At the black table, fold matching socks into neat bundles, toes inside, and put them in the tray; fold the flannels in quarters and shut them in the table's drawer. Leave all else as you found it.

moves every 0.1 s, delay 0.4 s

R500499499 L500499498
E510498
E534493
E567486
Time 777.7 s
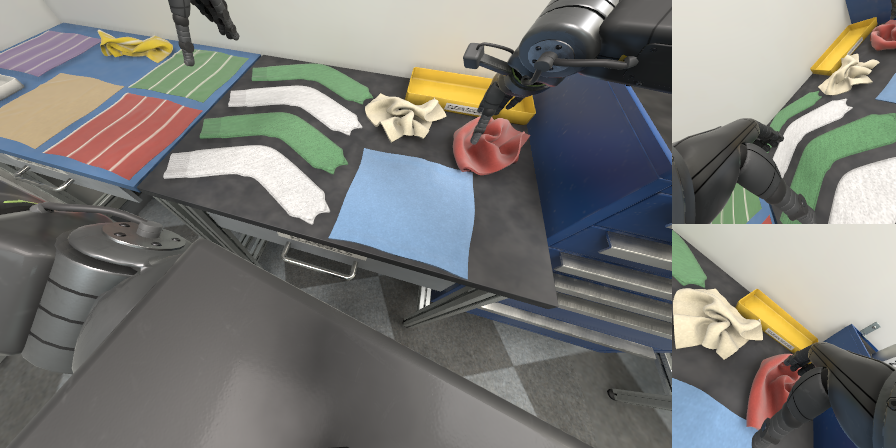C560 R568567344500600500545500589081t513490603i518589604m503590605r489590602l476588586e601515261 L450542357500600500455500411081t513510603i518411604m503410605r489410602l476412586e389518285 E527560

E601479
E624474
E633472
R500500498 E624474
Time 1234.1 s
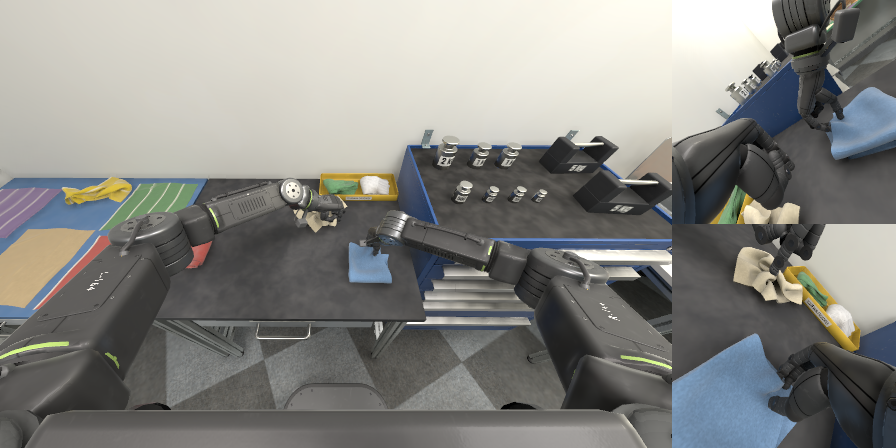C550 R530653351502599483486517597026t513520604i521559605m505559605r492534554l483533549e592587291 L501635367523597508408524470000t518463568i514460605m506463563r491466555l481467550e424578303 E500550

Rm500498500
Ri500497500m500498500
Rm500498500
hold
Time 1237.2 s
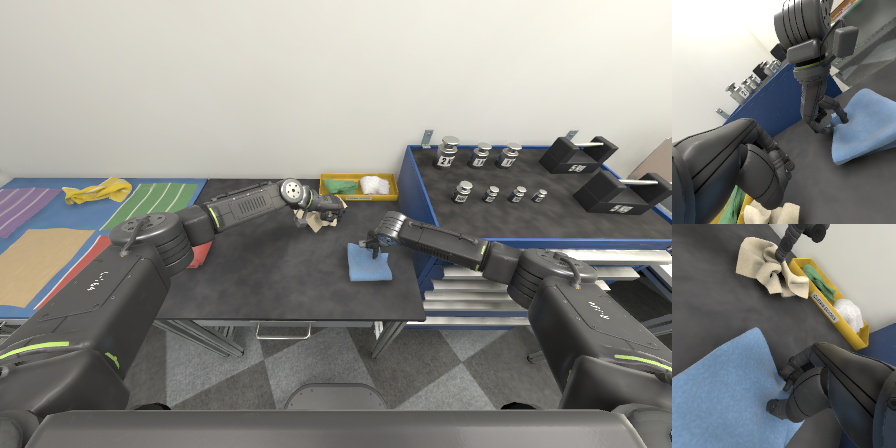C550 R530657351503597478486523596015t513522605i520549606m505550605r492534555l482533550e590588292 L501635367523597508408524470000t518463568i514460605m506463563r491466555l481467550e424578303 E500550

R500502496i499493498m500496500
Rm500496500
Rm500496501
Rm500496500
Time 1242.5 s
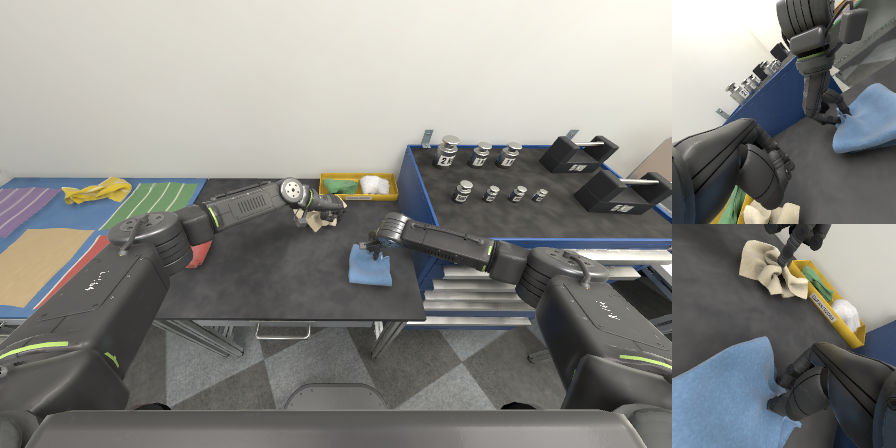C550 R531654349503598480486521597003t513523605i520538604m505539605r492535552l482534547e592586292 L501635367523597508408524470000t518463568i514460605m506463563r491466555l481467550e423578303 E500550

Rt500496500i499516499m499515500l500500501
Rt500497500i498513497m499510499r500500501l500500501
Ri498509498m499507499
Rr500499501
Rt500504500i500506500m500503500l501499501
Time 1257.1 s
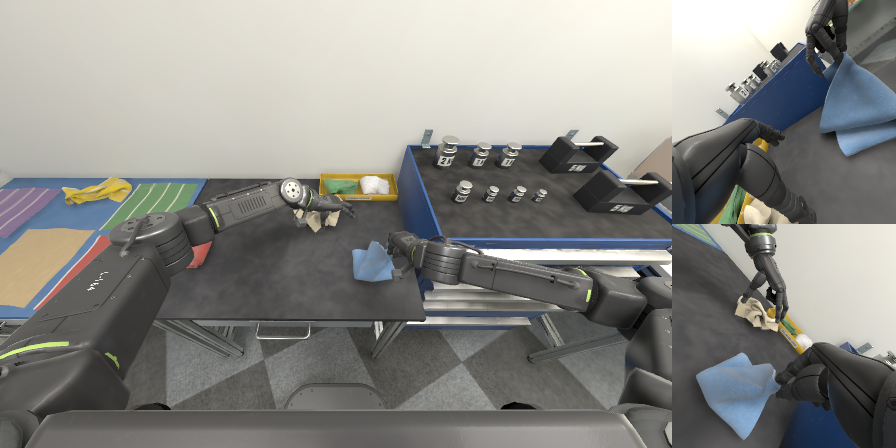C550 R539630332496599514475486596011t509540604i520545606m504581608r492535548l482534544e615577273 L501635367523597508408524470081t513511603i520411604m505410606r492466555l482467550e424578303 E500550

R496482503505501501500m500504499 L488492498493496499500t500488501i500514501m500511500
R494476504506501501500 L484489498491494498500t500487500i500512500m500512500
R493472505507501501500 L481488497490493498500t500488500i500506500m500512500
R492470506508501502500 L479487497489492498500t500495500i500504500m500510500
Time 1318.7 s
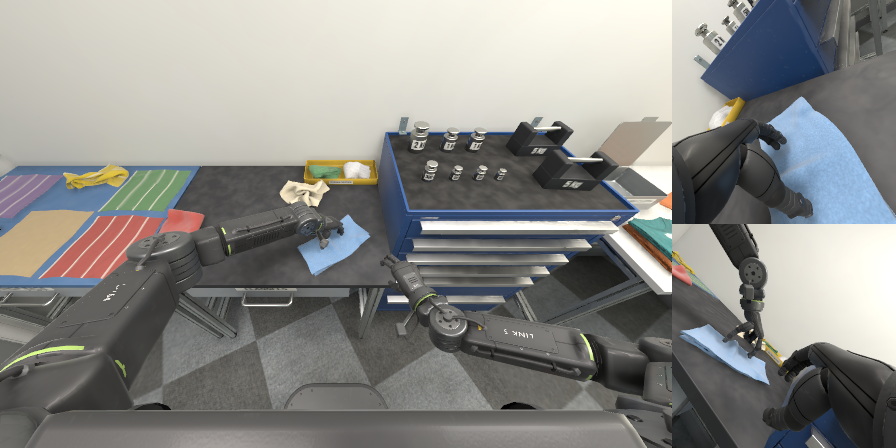C550 R535638323480582554471443577042t513512604i520567605m506567605r492534555l482534549e617588257 L497657363500600500429499429072t513503604i520418605m506418605r492466556l482467550e428588300 E500550

L499501499500497500500t500505500i500494500m499494500
L500501499500494500500t500507499i500495500m499492500
L499501498499490500500i500493498m499492499
L500501498499488500500t501504498m500495499
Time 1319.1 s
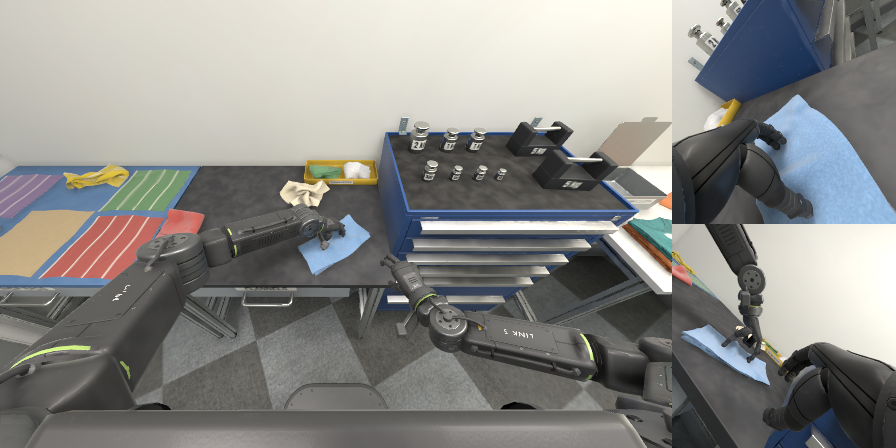C550 R536638323480582554471443577042t513512604i520567605m506567605r492534555l482534549e617588257 L497657364500600501429500430073t513504604i520418605m506418605r492466556l482467550e428588300 E500550

L499501498500486500500t501503499m500497500
L500500498500485500500e502505498
L499500498500483500500i500501500
L500500497500482500500t501500500i500503501m499501501
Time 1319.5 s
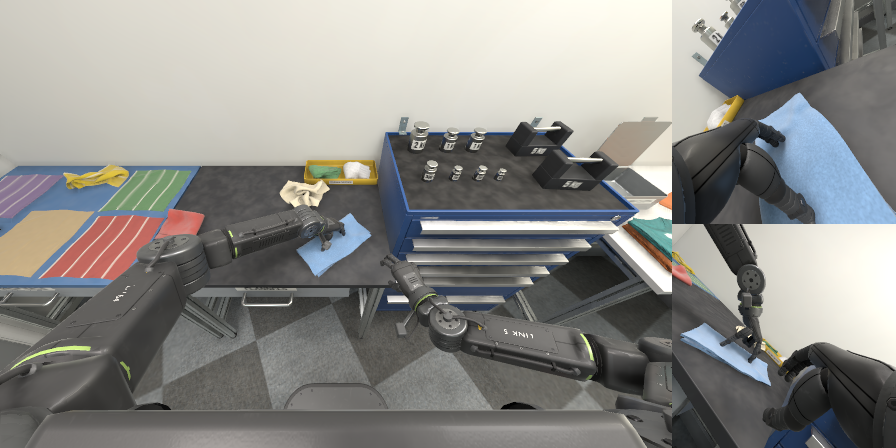C550 R535638323479582554471443577042t513512604i520567605m506567605r492534555l482534549e617588257 L497657363500600500435500424081t512510603i520412604m505410605r492466556l482467550e428589300 E500550

L499500497500481500500t501499500i500505502
L499500496500481500500i500507502m499502500
L499500496500481500500t500498500i500508502m499503500
L499501496500480500500t500498500i500507502
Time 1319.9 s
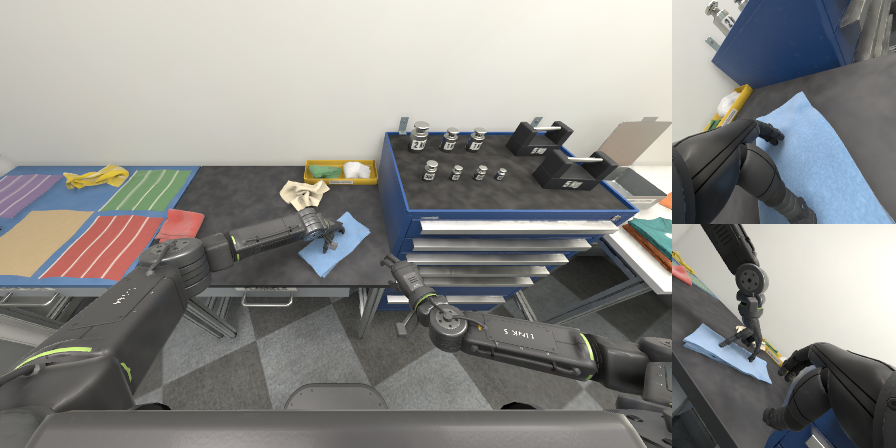C550 R535638323480582554471443577042t513512604i520567605m506567605r492534555l482534549e617588257 L497657363500600500451500413081t513511603i520412604m505409605r492466556l482467550e429591299 E500550

L500500496500480500500t500497500i500506501m500502500
L500501495500480500500i500506501
L499501494500481501500t501497500i500506501m499501500
L499501493500481501500e510505499
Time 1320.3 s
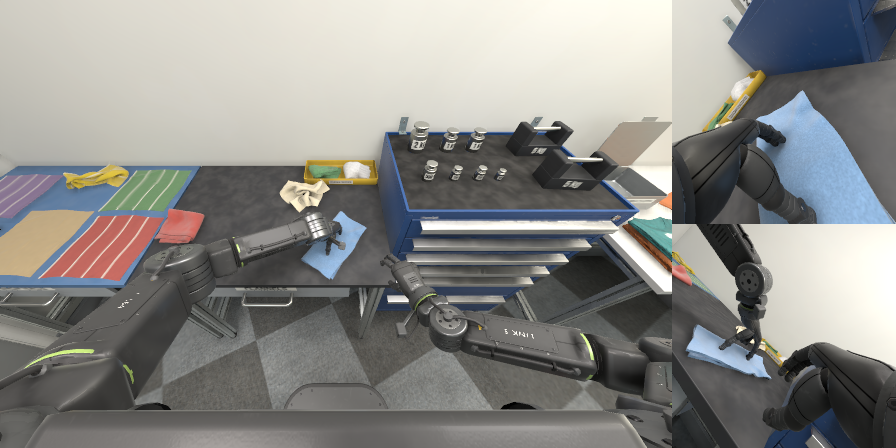C550 R535638323480582554471443577042t513512604i520567605m506567605r492534555l482534549e617588257 L498657362500600500470500405081t513509603i520418606m505412605r492466556l482467550e430594297 E500550

L499501492500482501500t501498501i500505501
L499501492500483500500m499500501
L499501492500484500500
L499501493500486500500
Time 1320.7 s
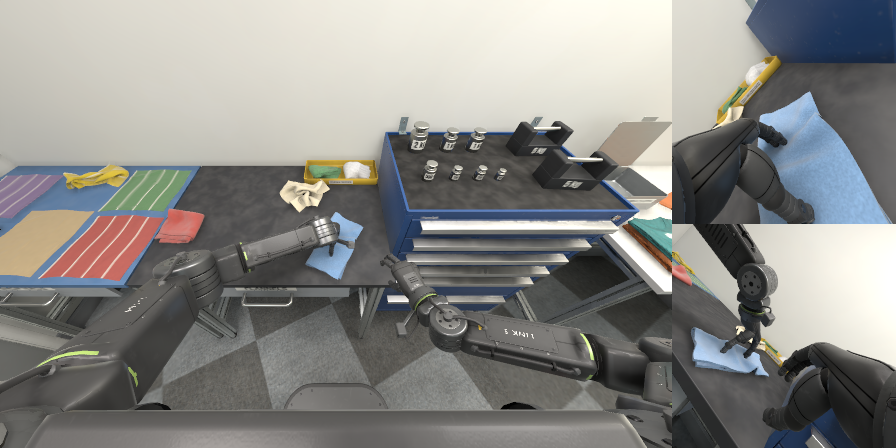C550 R535638323479582554471443577042t513512604i520567605m506567605r492534555l482534549e617588257 L498657361500600500491500400077t513506603i520420606m505413605r492466556l482467550e433596296 E500550

L499501493500487500500m499499500
L498501494500488500500
L498501495
Li500504501m499499500
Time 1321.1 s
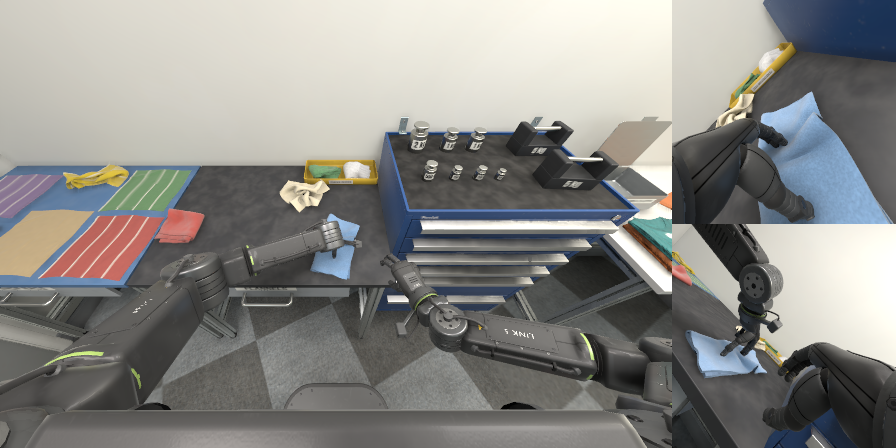C550 R535638323479582554471443577042t513512604i520567605m506567605r492534555l482534549e617588257 L498657359500600500506500400075t513505604i519421607m505413606r492466556l482467550e436598296 E500550

hold
L499501498499499500500
Lm499498500
Li500503500
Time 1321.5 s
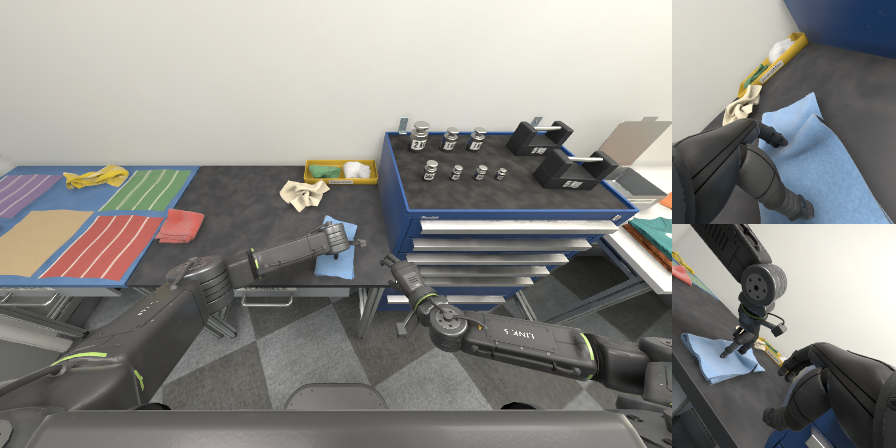C550 R535638323479582554471443577042t513512604i520567605m506567605r492534555l482534549e617588257 L498657358500600501515501401075t513505604i519421607m505413606r492466556l482467550e437599295 E500550

Li500502500
L498501499m499499499
hold
hold
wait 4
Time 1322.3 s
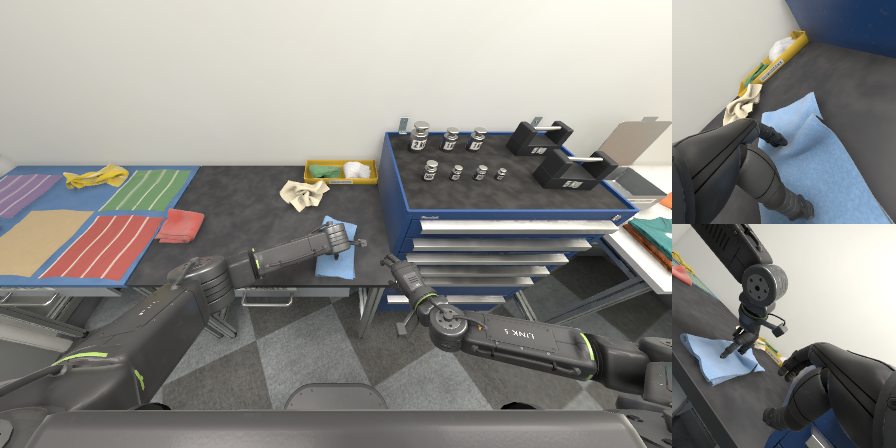C550 R535638323479582554471443577042t513512604i520567605m506567605r492534555l482534549e617588257 L498657358500600500516500401076t513505604i519421607m505412605r492466556l482467550e437599295 E500550

hold
Lm499499501
Lt500500499i500502500
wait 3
Lm499500500
Li500503501m499500500
Lm500500499
Li500504501m500500499
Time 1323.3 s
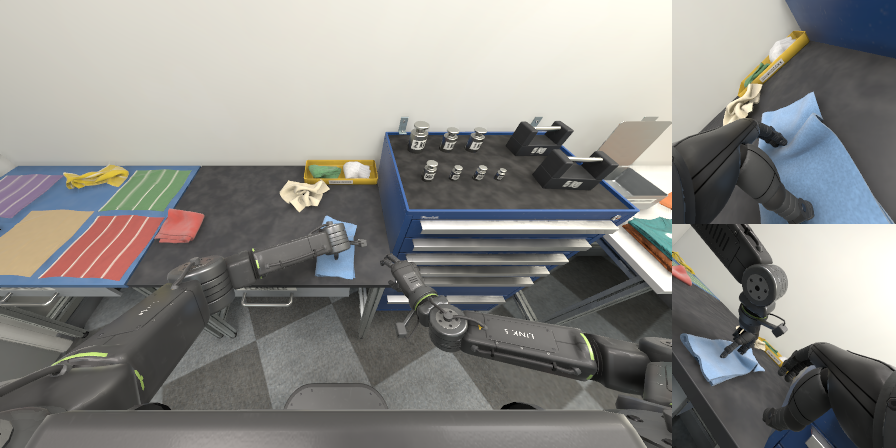C550 R535638323479582554471443577042t513512604i520567605m506567605r492534555l482534549e617588257 L498657358500600500516500401076t513505603i519421607m505412605r492466556l482467550e437599295 E500550

Lm501500500
Lt501500500m500500501
Li499503500
Li499502500
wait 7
Lt501500501
Lt501500500
Lm500501499
L498501498t501500500i500502501
L498501496500499500500t501500500
L498501494
L498501491500498500500i500502500m500500501
L499501490i500501500
L499501489499498500500
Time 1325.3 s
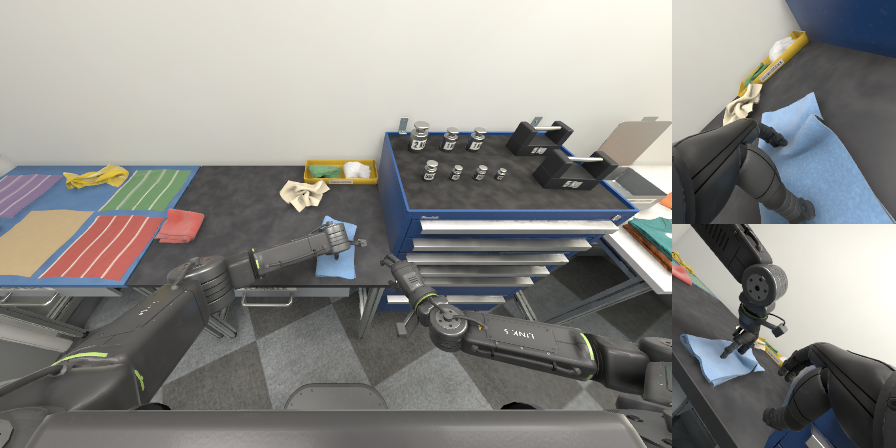C550 R535638323479582554471443577042t513512604i520567605m506567605r492534555l482534549e617588257 L498657357500600500516500401076t515505603i519421607m505412604r492466556l482467550e437599295 E500550

L498501489499498500500i500501500
L498501490i500501500m500502500
L498501492500498500500i500501500
Li500501500
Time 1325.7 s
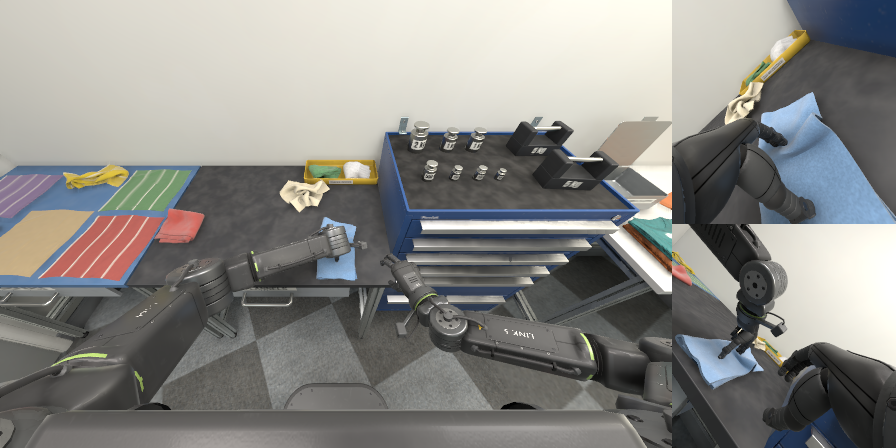C550 R535638323479582554471443577042t513512604i520567605m506567605r492534555l482534549e617588257 L498657355499600500518500402077t515505603i519420607m505411605r492466556l482467550e437600294 E500550

Li500501500
hold
hold
Lm500502501
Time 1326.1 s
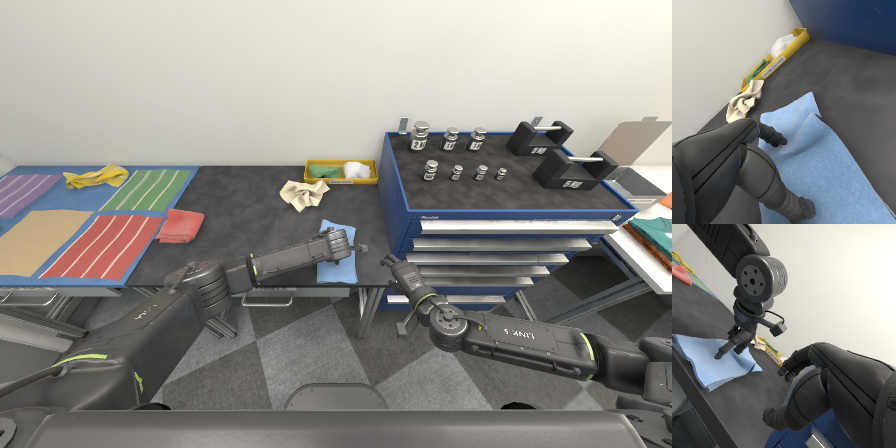C550 R535638323479582554471443577042t513512604i520567605m506567605r492534555l482534549e617588257 L498657352499600500519500402077t515505603i520419606m505412605r492466556l482467550e436601293 E500550

Li500502500
hold
Li499503501
Lt499500500i499503501
Li499504501
hold
Lm501501500
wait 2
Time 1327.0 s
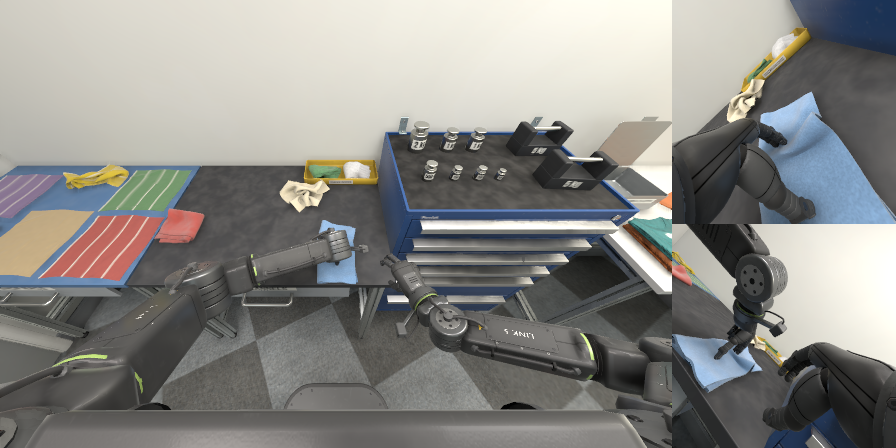C550 R535638323479582554471443577042t513512604i520567605m506567605r492534555l482534549e617588257 L498657352499600500519500402076t515505603i519421607m506412605r492466556l482467550e436601293 E500550

R498501499t500499500i500501500m500501500 L498493498500501500500t499498502i500502501m500502500
R497502500 L498486498501502500500t498488502i501504500m500507500
R496503500 L497479498502503500500t498484501i501507499m500512500e490491504
R495503500501500499500 L497477498503504500500t499488500i501504498m500512500
R494503499 L496479497505506500500t500493499i500504498m500512500
R493503499 L495482495508508500500i500501499m500505500
R493503499500499500500 L494485490510510500500t500499500i500505500m500505500
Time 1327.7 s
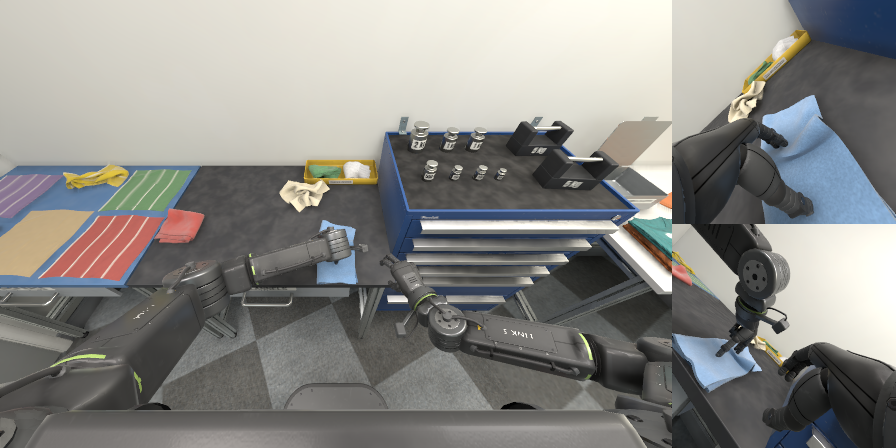C550 R535639323479582554471443577044t513511604i520567605m506567605r492534555l482534549e617588257 L497654352499600501518501402061t513496605i520425607m506419605r492466556l482467550e434600294 E500550

R493503499 L492487485511511500500t500497500i500502500m500501500l501500499
R492504499 L491488479512512500500t500491499i500505500m500504499r500500498l501500498
R491504499 L489489474513513500500t500499500i500501500m500501500r499500500l501500500
R490504499 L489491472513513499500t500503500i500501500m500502500
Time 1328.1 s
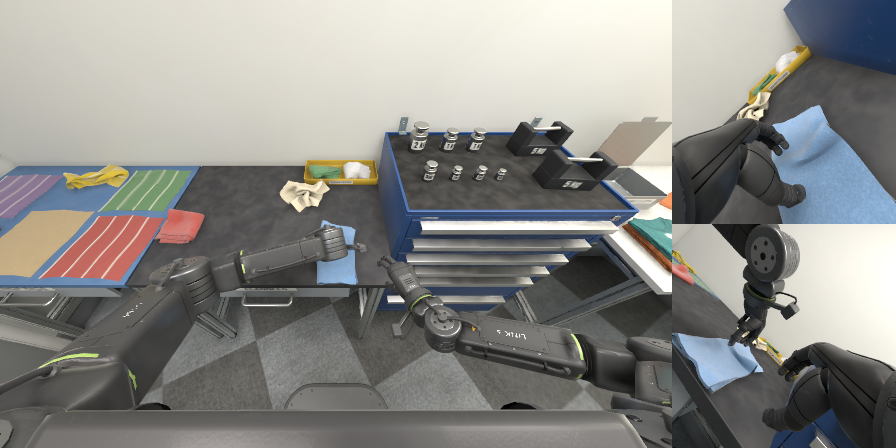C550 R533640323480582554471442576044t513511604i520567605m506567605r492534555l482534549e615591258 L496648351499600509510509401047t513489604i520429605m506429605r492466556l482467550e429598293 E500550

R489504499500499500500 L489494471513514499500r500500501l500500501e468499484
R488504499 L489496473513513499500e471499484
R486505499 L490499475512512499500e474499484
R485506499 L492502477511510498500
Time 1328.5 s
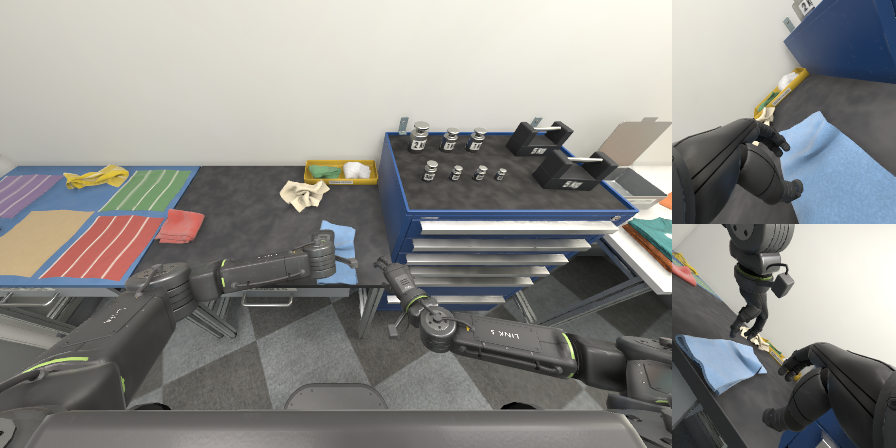C550 R530642323479582554470442576044t513511604i520567605m506567605r492534555l482534549e614593258 L493644343502597525494525403042t513487604i520432605m506432605r491466555l482467550e419598289 E500550

R483508499500499500500 L492504479510509497500
R482508500 L493506482510508497500
R480509500 L493508483510508497500
R480509501 L494509485509508498500
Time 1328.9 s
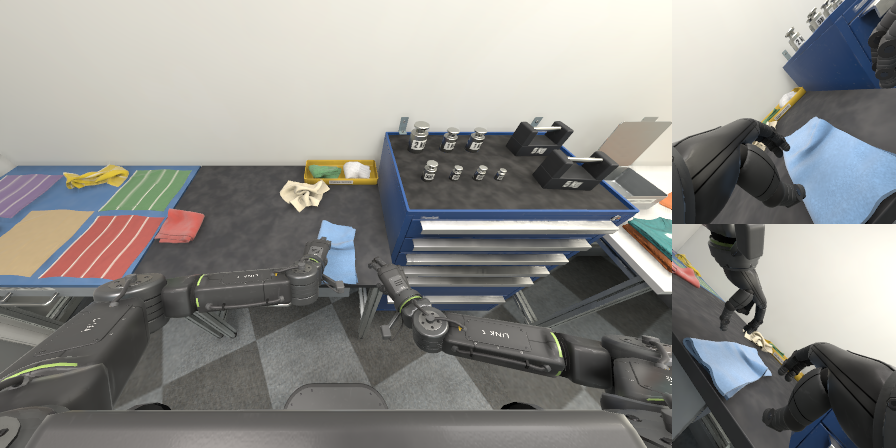C550 R526644323479582554470442576044t513511604i520567605m506567605r492534555l482534549e611596260 L491643336507593537482538409044t513489604i520432605m506433605r492466556l482467550e410598284 E500550

R480509500e484512509 L494510485509507498500
R481508500 L495511487508507498500
R481507500500499500500 L496512488507506498500
R482507500 L496512490506505498500
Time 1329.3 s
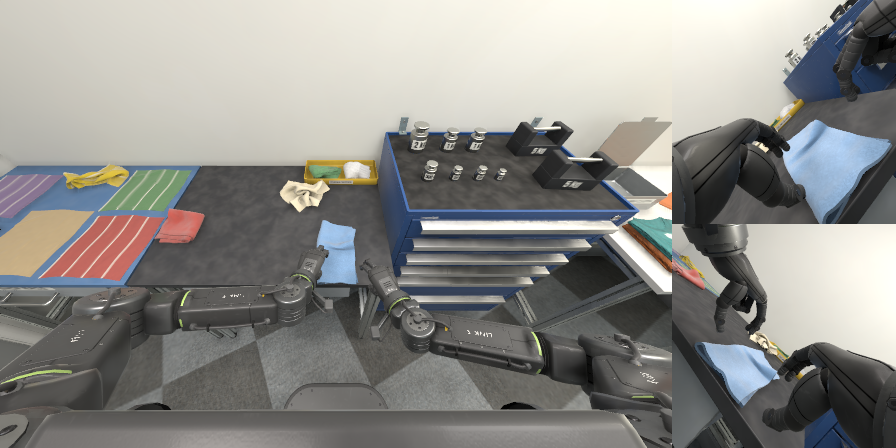C550 R521646324478582553469442576044t513511604i520567605m506567605r492534555l482534549e606600262 L489645332513588545476547415044t513489604i520432605m506433605r492466556l482467550e405599278 E500550

R484507500 L497511491505505498500
R489505500 L498508493
L499503496502502499500
hold
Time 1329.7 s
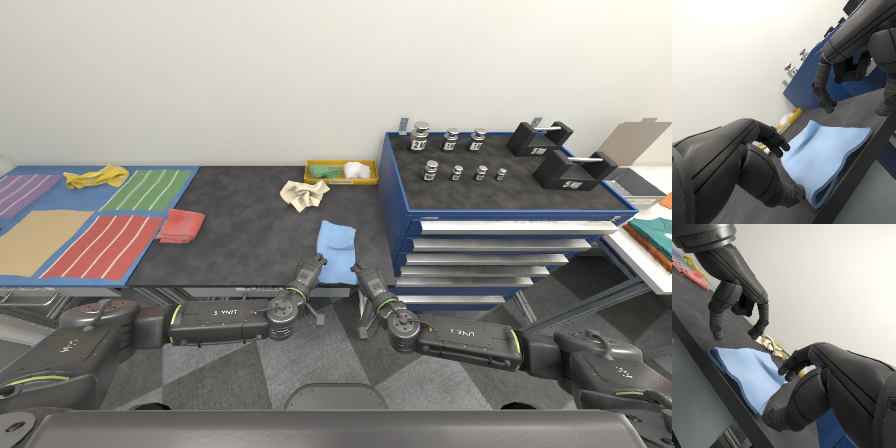C550 R514650324478582553469442576044t513511604i520567605m506567605r492534555l482534549e601604264 L488649328518584552471555422044t513489604i520432605m506433605r492466556l482467550e402600273 E500550

hold
hold
L500500499
R500499499
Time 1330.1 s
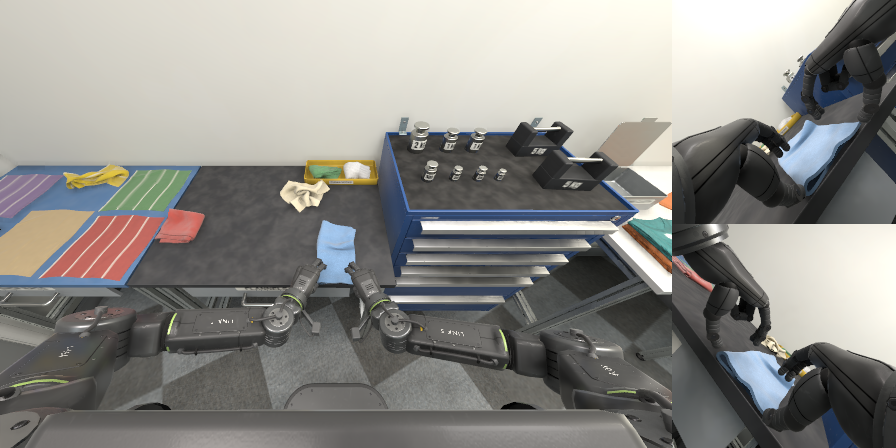C550 R512651324478582553469443576044t513511604i520567605m506567605r492534555l482534549e599606265 L487651327521582553470557424044t513489604i520432605m506433605r492466556l482467550e402601271 E500550

hold
R501499499
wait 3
R502501500t500497500i500503500m500503500 L500501498t500503500i500497500m500497500
R503503502t500493500i500507500m500507500 L501502496t500507500i500493500m500493500
R504505503 L501505495t500506500i500494500
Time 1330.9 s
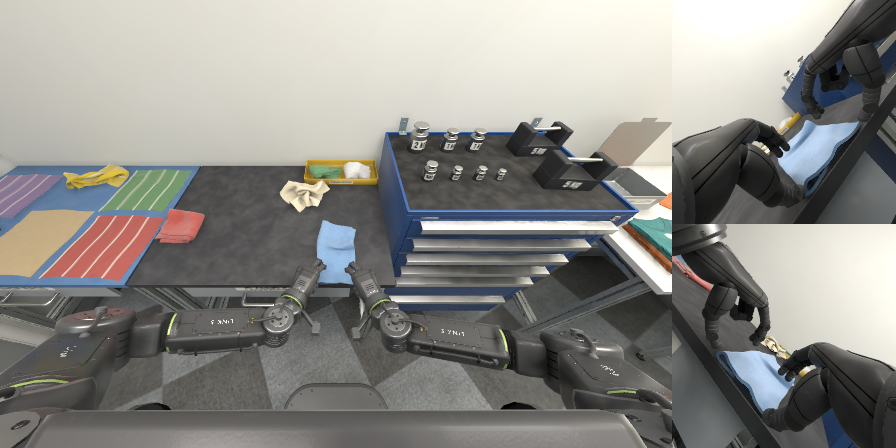C550 R512651324478582553469443576044t513511604i520567605m506567605r492534555l482534549e599606265 L487651327521582553470557424044t513489604i520432605m506433605r492466556l482467550e402601271 E500550

R504507504t500496500 L501507494
R504510503 L500510495e503503500
R503513503 L500513497e504504501
R501517503 L500516499e506505501
R500519502 L500519500
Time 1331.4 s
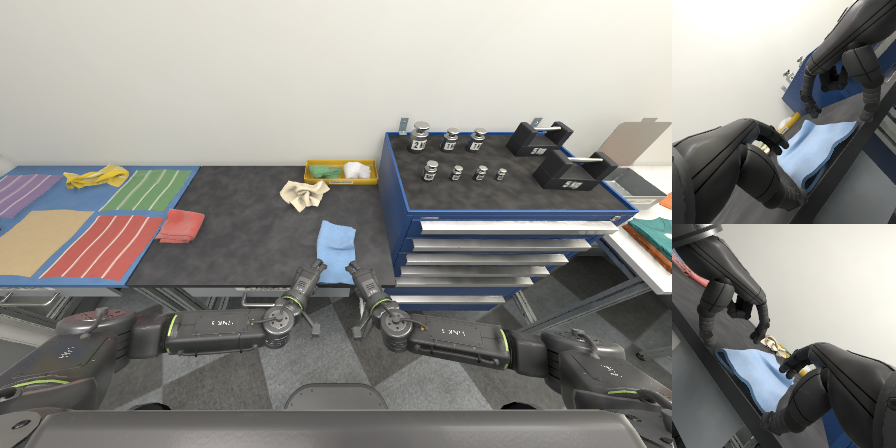C550 R513652325478582553469443576056t512505604i520574605m506574605r492534555l482534549e599606265 L488652326521582553470557424056t513495604i520426605m506426605r492466556l482467550e402602271 E500550

R500518501 L500518499
R500516500 L500516499
R500513499 L500513499
R500510499 L500510499
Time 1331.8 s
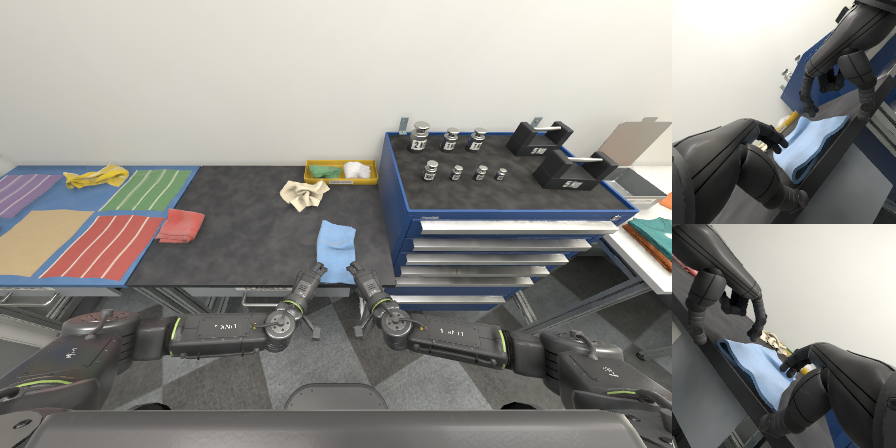C550 R514657326478582553469442576057t512504604i520574605m506574605r492534555l482534549e598607264 L488657325521582553470557424057t513495604i520426605m506426605r492466556l482467550e403603271 E500550

R500506497 L500506497
R500502495 L500503495
R500501492 L500501493
R500500490 L500501492
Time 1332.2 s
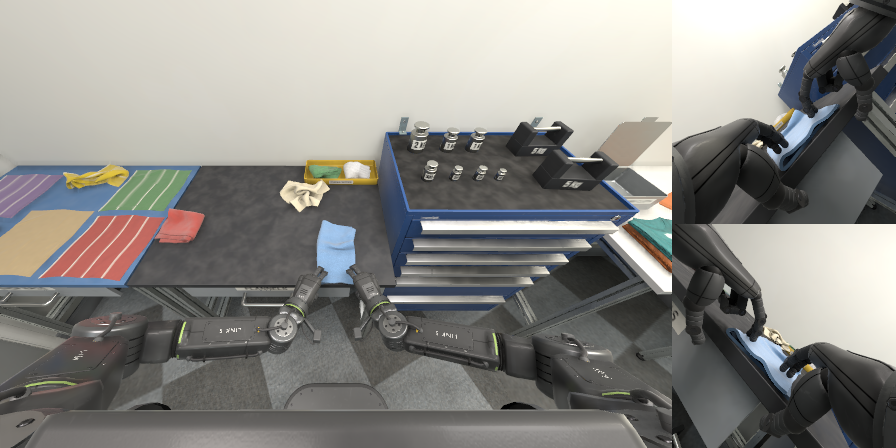C550 R514662327478582553469443576057t512504604i520574605m506574605r492534555l482534549e596609263 L488662325521582553470557424057t513495604i520426605m506426605r492466556l482467550e405605270 E500550

R500500488m500498500e502499498 L500500490m500502500
R500500487i500498500 L500500489
R500500488i500498501 L500500489i500502500
R500500488m499497501 L500500490i500503500m500503500
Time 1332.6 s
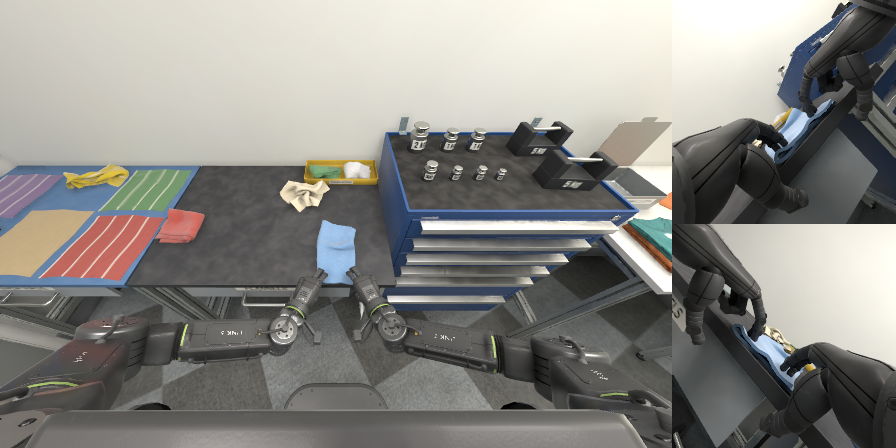C550 R514662325478582553469442575058t512504604i520575605m506576605r492534555l482534549e596609262 L488663324521582553470557424058t513495604i520424605m506424605r492466556l482467550e405606269 E500550

R500500490i500498501 L500500491
R500500491 L500501492i500503501
R500501494i501497500m500497500 Lm499503500
R500501496
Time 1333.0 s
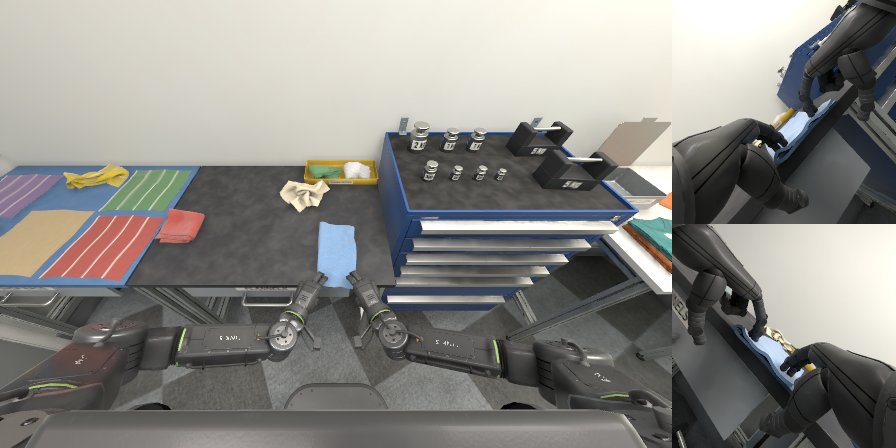C550 R514663321478582553469442575059t512504604i520575606m505575605r492534555l482534549e597609261 L488663321521582553470557424058t513496604i520425605m506424605r492466556l482467550e405606268 E500550

L500500499500500500500
Rm500496499 L500500499i500504500m500504500
hold
hold
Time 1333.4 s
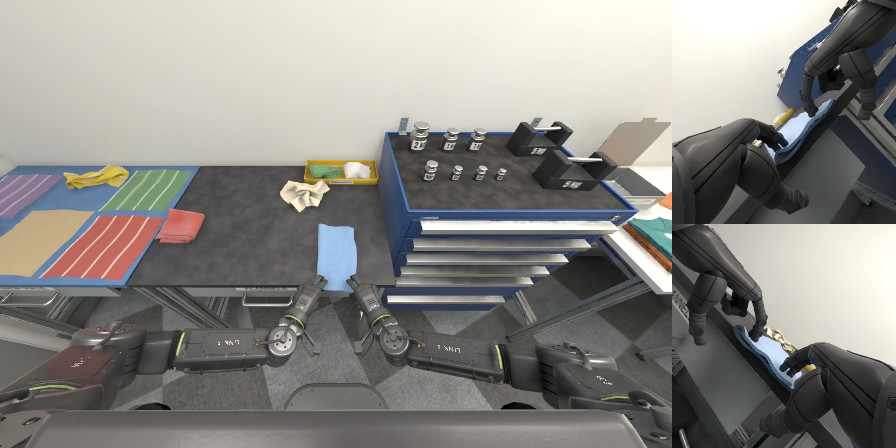C550 R514663319478582553469442575058t512504604i520575606m505575606r492534555l482534549e597609260 L488663319521582553470557424058t513496604i520425606m505425605r492466556l482467550e404607267 E500550

hold
R500499500t500506500i500495500m500494500l501499501 L500499500t500494500i500505500m500506500
R499498501i500496500m500495500 L501498501i500504500m500505500
R498497501t500506500m500495500 L501497502t500494500i500504500m500505500
R498497501t500505500i500496500m500495500 Lt500495500i500505500m500505500
R498497501t500504500i500496500m500495500 L501497501t500496500m500505500
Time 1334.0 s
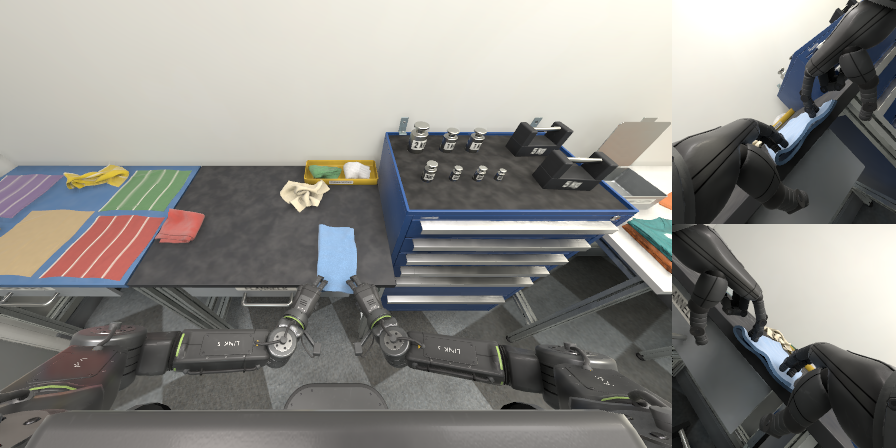C550 R514662319478582553469442575056t512505604i520574606m505574605r492534555l482533550e598609260 L488663319521582554470558424056t513495604i520426606m505426605r492466556l482467550e404607267 E500550

R499497501t500504500i500496500m500495500 L502497501t500496500i500505500m500505500
R499497501t500504500i500495500m500495500 L502497500t500496500i500505500m500505500
R499497501i500495500m500495500 L502497500i500505500m500505500e501498505
R499497501t500503500i500495500m500495500 L501497501t500497500i500505500m500506500
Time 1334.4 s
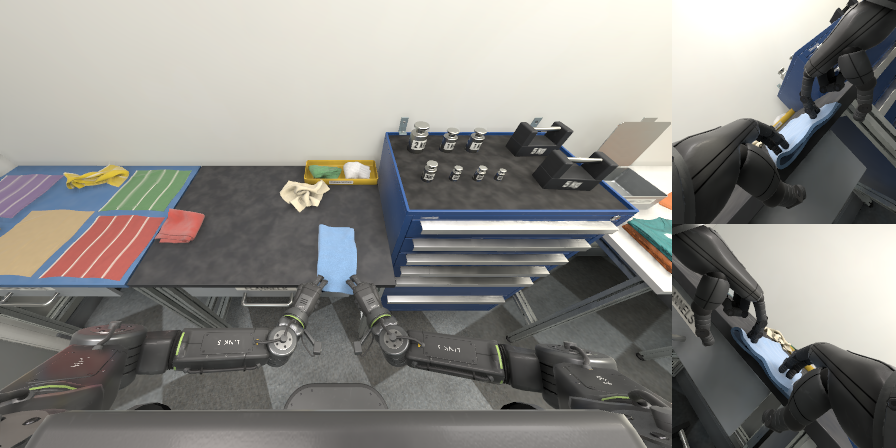C550 R513662320478582553469442575046t513512604i520571606m505570605r492534555l483533550e597609261 L488662319521582553470557424046t513488604i520429605m505430606r492466556l482467550e404606267 E500550

R499497501t500503500i500495500m500495500 L501497502t500497500i500505500m500506500
R498497502t500503500i500494500m500495500 L501497503t500497500i500506500m500506500
R498497502t500503500i500494500m500494500 L501498503t500497500i500506500m500506499
R498497503t500503501i500494500m500494500 L501498502t500497500i500506500m500506499
